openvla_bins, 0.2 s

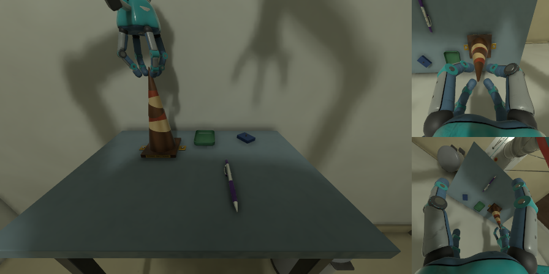R 139 -275 105, 0 88 48, -99 -6 11, 126, tips 0 -73 123, 72 0 123, 0 72 123, -72 0 123. L -139 -158 332, 1 88 48, -74 33 -59, 29, tips 0 23 122, 24 0 122, 0 -20 122, -18 0 121. Base. Camera 241, 0 -88 -48

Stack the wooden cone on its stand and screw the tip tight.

128 128 128 128 128 128 255 128 128 128 128 128 128 128 128 128 128 128 128 125 109 107 128 121 124 160 128 140 129 139 128 129 128 117 129 115 128 129 128 128 128
